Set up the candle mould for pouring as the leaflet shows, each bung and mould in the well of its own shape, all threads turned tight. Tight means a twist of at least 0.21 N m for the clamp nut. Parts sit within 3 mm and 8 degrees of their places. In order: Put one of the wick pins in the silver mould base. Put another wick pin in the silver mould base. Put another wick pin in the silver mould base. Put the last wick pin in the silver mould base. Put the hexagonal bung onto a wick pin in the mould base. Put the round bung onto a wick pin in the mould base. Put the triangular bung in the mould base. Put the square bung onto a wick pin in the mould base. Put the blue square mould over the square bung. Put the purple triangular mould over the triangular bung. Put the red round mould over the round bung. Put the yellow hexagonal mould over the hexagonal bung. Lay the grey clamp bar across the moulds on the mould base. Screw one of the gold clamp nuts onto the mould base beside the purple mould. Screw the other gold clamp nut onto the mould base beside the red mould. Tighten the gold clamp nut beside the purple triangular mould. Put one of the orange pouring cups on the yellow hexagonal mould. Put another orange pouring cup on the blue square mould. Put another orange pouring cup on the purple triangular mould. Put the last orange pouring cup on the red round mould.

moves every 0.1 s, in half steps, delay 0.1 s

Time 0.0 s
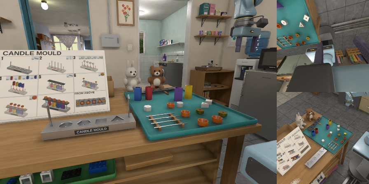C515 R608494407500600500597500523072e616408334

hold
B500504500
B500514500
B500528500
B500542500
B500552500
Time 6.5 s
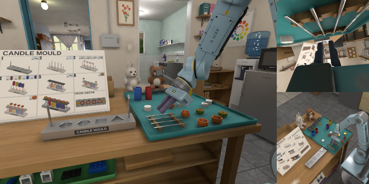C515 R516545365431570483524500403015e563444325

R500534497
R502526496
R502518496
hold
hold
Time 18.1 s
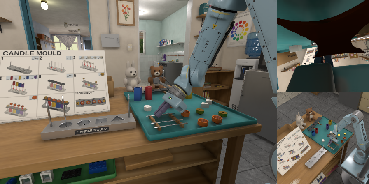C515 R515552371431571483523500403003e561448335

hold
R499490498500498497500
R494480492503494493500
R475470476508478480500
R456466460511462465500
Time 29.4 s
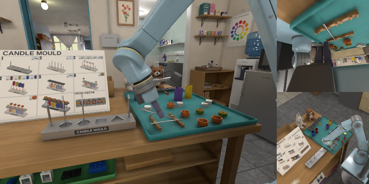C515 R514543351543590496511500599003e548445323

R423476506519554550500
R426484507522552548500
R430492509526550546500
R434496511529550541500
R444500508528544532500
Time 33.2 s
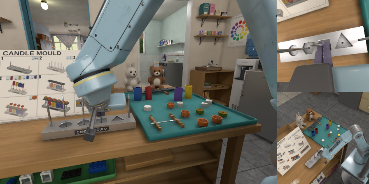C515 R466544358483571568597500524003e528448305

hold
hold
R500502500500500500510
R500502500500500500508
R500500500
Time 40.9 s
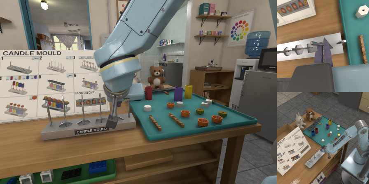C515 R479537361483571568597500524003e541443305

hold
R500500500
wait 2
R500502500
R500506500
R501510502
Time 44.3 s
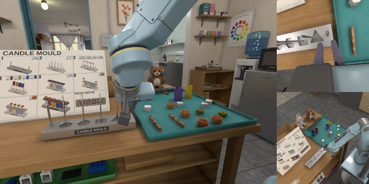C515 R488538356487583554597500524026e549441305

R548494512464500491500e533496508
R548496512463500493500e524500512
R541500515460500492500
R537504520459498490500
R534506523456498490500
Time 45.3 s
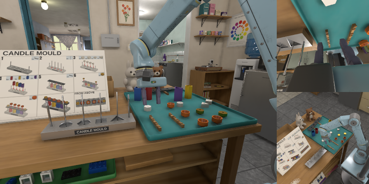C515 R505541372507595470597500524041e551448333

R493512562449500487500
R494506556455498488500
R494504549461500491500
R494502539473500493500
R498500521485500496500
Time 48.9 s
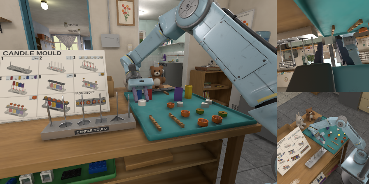C515 R496539376517570430597500523032e540469360

R408448468
R405448470
R405448470497500500500
R406448472
R406452472500498500500
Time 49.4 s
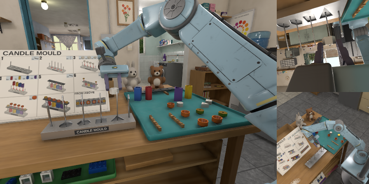C515 R470524367517569430597499523032e527472355

R409460470
R416472469
R436488472
R460500479
R481502491
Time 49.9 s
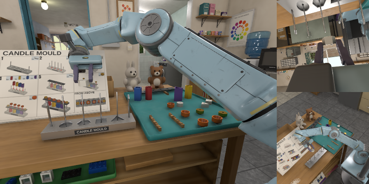C515 R449517359518569430597499524032e511483353

hold
hold
R500500500
hold
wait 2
R504506492
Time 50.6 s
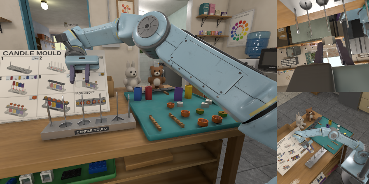C515 R448517358518569430597500524032e509485352

R509514481500502500500
R511518477
R510522480
R506522488
R501516494
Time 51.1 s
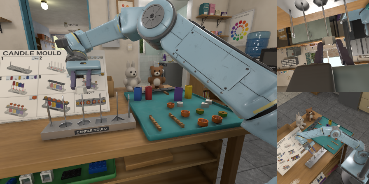C515 R450521353517569430597500523032e512479350

R500510500
R500504500
hold
hold
R498512501
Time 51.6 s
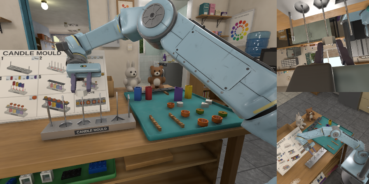C515 R450523353517569430597500523032e512478349

R497528500
R497544500
R499556498
R499562498
R499566498
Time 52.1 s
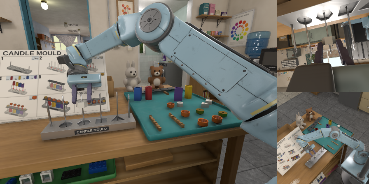C515 R450534353517569430597500523032e511480350

R498560501
R498550501
R500532500
R500522500
hold
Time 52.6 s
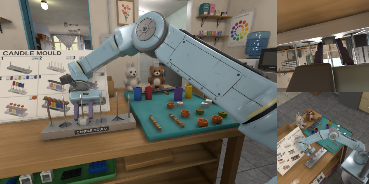C515 R449547353517569430597500523032e509485352

R500502500
hold
hold
R500500500500500500510
R500500500500500500508
hold
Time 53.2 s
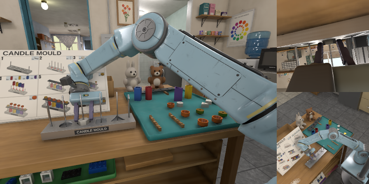C515 R449548353517569430597500523037e509485352

hold
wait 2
R494488509
R494476522500500500497
R511464536502500499500
R537458545504500499500
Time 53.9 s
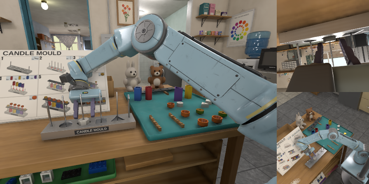C515 R448545355517569430597500523040e508486353

R568456547507500503500
R590462543510500503500
R599472542510500503500
R603482544510500503500
R604494545511500502500
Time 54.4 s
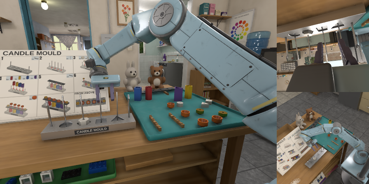C515 R467535367515574435597500523037e522474354

R602502542511500502500
R602512542511498502500
R604518545511498502500e560476501
R604520545511500502500
R606520544511500502500
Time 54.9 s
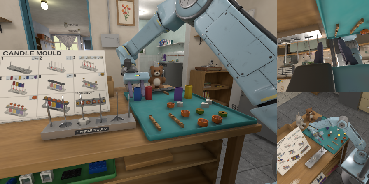C515 R496536380514581443597500523037e540464354

R606520544511500502500
R603520544511500502500
R602518542511500502500
R598516540510500500500
R587514538507500500500
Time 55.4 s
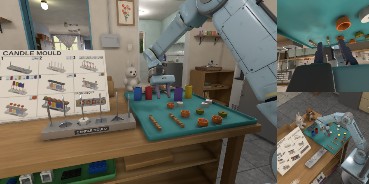C515 R524542392511587451597500523037e554460354

R575510532506498501500
R552506521506498501500
R534504513
R515502507
hold
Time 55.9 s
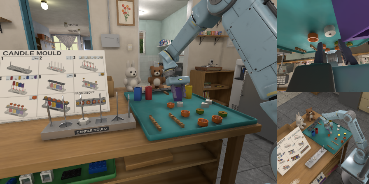C515 R542544400511589456597500524037e561460355

hold
hold
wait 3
R500508500
R500518500
R501526502
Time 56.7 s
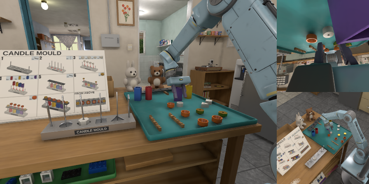C515 R542545400511589456597500524037e561460355

R503528500500502500500
R504524499
R504516502
R501508502
hold
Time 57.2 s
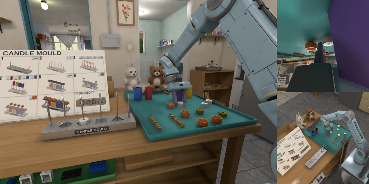C515 R543551401511589456597500523037e561462358

hold
R500500500500500500485
hold
hold
hold
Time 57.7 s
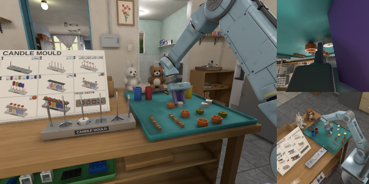C515 R543551401511589456597500523028e561462358

hold
hold
R493482497500500500490
R480462492
R449448480
R419442467
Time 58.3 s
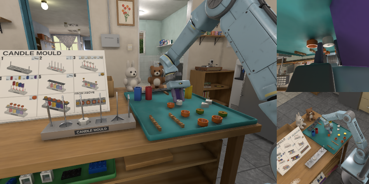C515 R541547400511589456597500523028e560461356

R401444458
R396456459
R390464456
R390470456
R388470455
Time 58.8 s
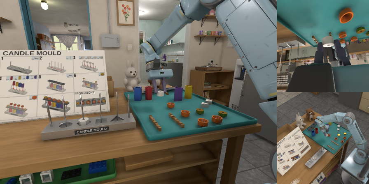C515 R515534389511589456597500523028e551457348

R388472455
R390472456
R390472456
R388472455
R388472455
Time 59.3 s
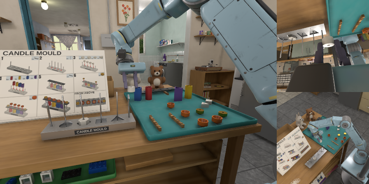C515 R485526376511589456597500523028e537459345

R390472456
R387472456
R391478455
R398484458
R407490464
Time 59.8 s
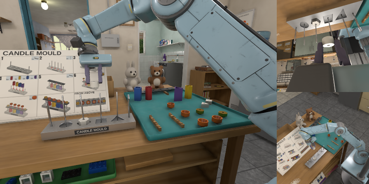C515 R455519364511589456597499523028e519469344

R419498470
R442504478
R463504487
R484500495
hold
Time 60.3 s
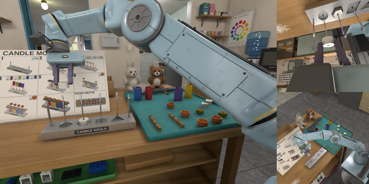C515 R436518356511589456597500523028e503482341

hold
hold
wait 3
R503504493
R505508484
R508510477
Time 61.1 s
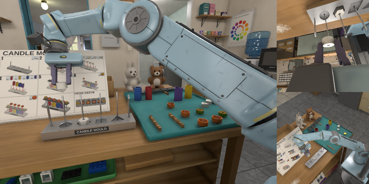C515 R435518355510589456597500523028e503482341

R510512476
R509514481
R505516489
R502516496
R500512500
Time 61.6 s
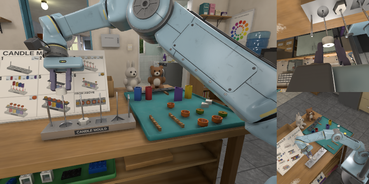C515 R437522350510589456597500523028e507476339

R501506502
hold
hold
hold
R499514498e503502508
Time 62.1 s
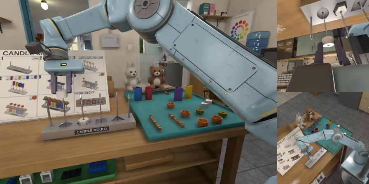C515 R438524350510589456597500523028e507476339

R497528500
R497544500
R496556498
R497562500
R498564501
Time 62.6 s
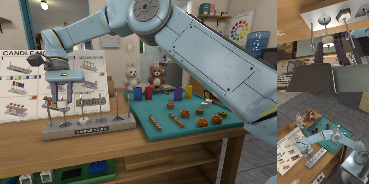C515 R437533350511589456597500523028e506477341

R500558500
R500550500
R500534500
R500520500
hold
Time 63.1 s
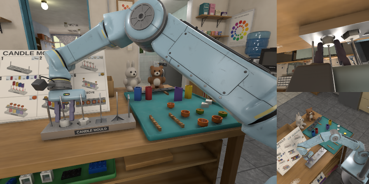C515 R437547350510589456597500523028e505481343

R500502500
hold
hold
R500500500500500500510
R500500500500500500508
hold
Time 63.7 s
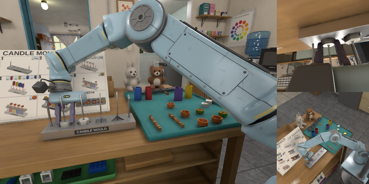C515 R437548350510589456597500523031e505481343

hold
hold
hold
R496486508
R495470516500500500507
R507458534
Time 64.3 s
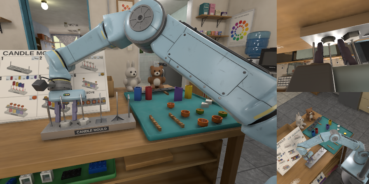C515 R436546351510589456597500523036e504481343

R529452553497502500500
R555456566497506500500
R576472564497506500500
R593484556494506499500
R600494546494506499500
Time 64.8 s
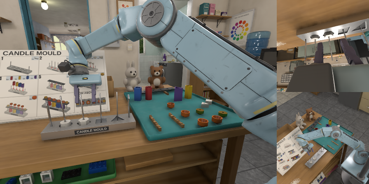C515 R449536366509588454598500519043e512477348

R605500533497506500500
R615506526496506498500
R616508524496506498500
R614510524494504499500
R612508522494504499500
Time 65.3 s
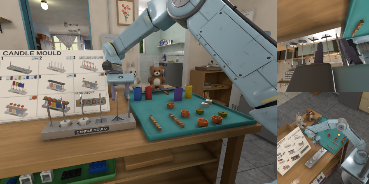C515 R479537375507586450599500514043e532465350

R614510524496506498500
R612506522497506500500
R614508524497506500500
R612508522494506499500e558488505
R612508522494506499500e556492506
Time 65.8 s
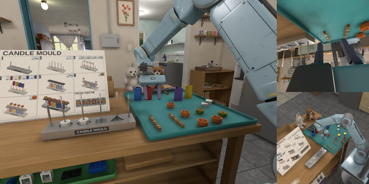C515 R510539382504584446600501508043e548459350

R614510524496506498500e552496504
R612508522496504498500e548498505
R614508524496504498500
R609508525497506500500
R601508523496506501500
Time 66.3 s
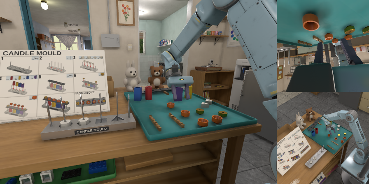C515 R541542388502582442600500503043e563457352

R596508524
R586508524497502500500
R574506521497504500500
R556504516
R534502510
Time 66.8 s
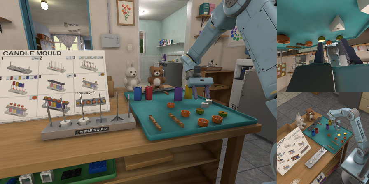C515 R565544395499580440600500499043e573460356

R514502505
hold
hold
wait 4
R500508500
R502516499
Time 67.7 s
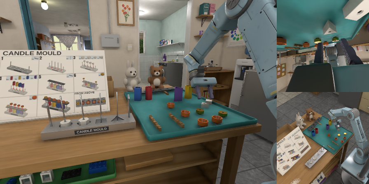C515 R568544396499580440600500499043e575461357

R502526499
R503528498
R504524499
R504516499
hold
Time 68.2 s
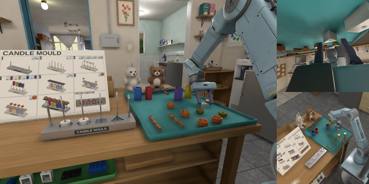C515 R568550396499580440600500499043e575463359

hold
R501500502500500500485
hold
R500500500
hold
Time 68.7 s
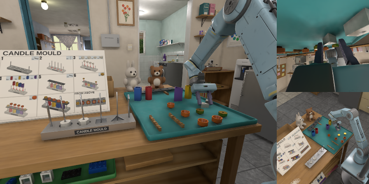C515 R569551396499580440600500499034e575463360

hold
hold
R493486497500498500490
R481474494
R448468483500496500500
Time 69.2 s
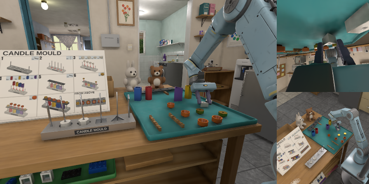C515 R568549395500580440600500500033e575463359

R416466472500494500500
R398466465500492500500
R398466465500492500500
R398466465500492500500
R395466465500492500500
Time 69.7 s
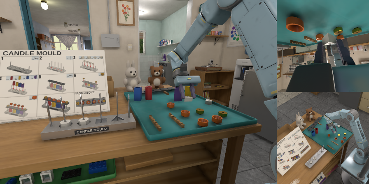C515 R544540387504580440600500506033e565457352

R397468466498492501500
R398468465498494501500
R395466465500492500500
R398468465500492500500
R398468465498492501500
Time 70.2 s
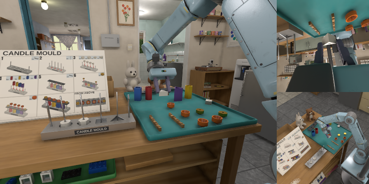C515 R515530377509580441599500514033e554455346

R397466466498492501500
R399468467501492502500
R399468467501494502500
R401468465500494500500
R410472471500494500500
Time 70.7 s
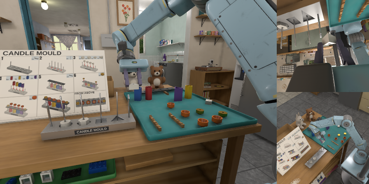C515 R487521367512580442598500521033e542457345

R435480478498494501500
R459488485
R481494494
hold
hold
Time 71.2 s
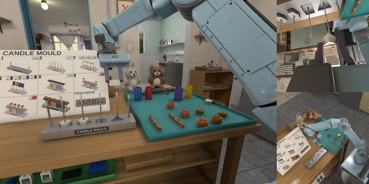C515 R474517362514580441597500524033e533462345

hold
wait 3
R503504493
R507508485
R509510479502500499500
R508512477
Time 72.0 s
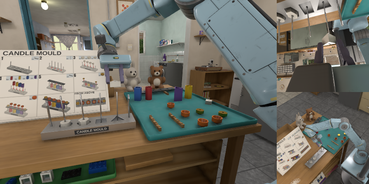C515 R476519360514580441597500524033e533461344

R506514481
R505516489
R502516496
R500512500
hold
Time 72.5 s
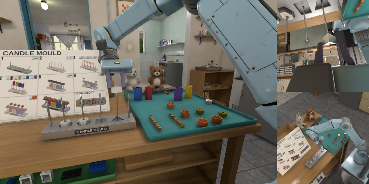C515 R477522357514580442597500524033e534459342

R500502500
hold
hold
R499512498
R497528500
R497544500
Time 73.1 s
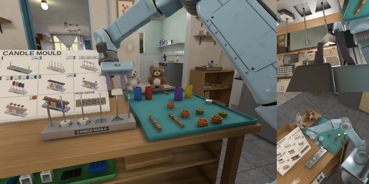C515 R477525357514580442597500524033e534459342

R497556500
R497562500
R498566501e490520524
R500558500
R501550502
